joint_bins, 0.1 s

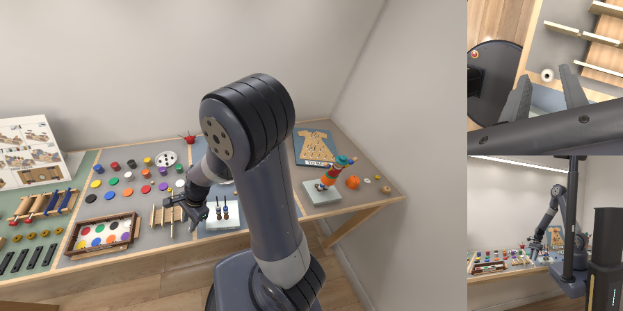R joints -31 31 115 35 40 61, 297 242 59, -19 32 -93, 85 52 0, 36. Torso joints 476. Base. Camera 18 138 700, 66 -14 -74, -21 -98 0

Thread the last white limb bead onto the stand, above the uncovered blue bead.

128 131 129 131 125 124 83 128 128 128 128
